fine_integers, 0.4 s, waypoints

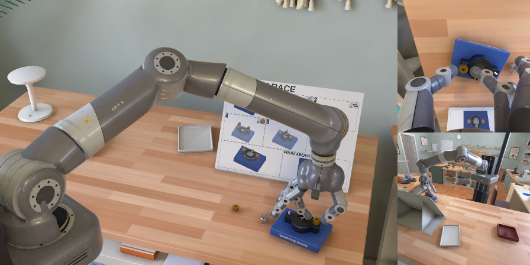R 656 -271 85, 0 0 -100, -35 94 0, 23, tips 0 -24 176, 30 104 171, 0 23 178, -30 105 171. Base. Camera -292 -787 1013, 60 59 -54, 69 -73 -3
65639,-27069,8460,5513,-30923,57,2346,0,-2413,17567,3034,10424,17133,0,2264,17799,-3034,10465,17117,0,0,0

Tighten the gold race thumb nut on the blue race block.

65503,-27119,8227,5542,-30902,41,2503,0,-2549,17569,3034,12400,15783,0,2260,17809,-3034,12399,15724,2,-6,-3
